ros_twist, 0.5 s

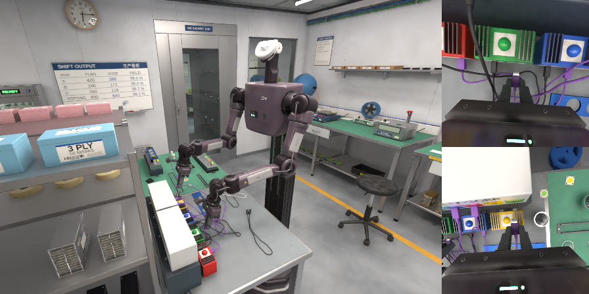R 563 -186 159, 26 -5 -96, -21 -98 -1, 16. L 558 80 56, 26 -5 -97, -20 -98 0, 16. Base. Camera 997 784 790, -56 -74 -36, -79 61 -2

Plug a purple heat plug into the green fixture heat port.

right_twist: {linear: {x: 0.041, y: -0.009, z: -0.027}, angular: {x: -0.01, y: 0.01, z: 0.02}}
right_gripper: {position: 0.000}
left_twist: {linear: {x: 0.007, y: -0.006, z: -0.039}, angular: {x: 0.00, y: 0.00, z: 0.00}}
left_gripper: {position: 0.000}
cmd_vel: {linear: {x: 0.000, y: 0.000}, angular: {z: 0.000}}
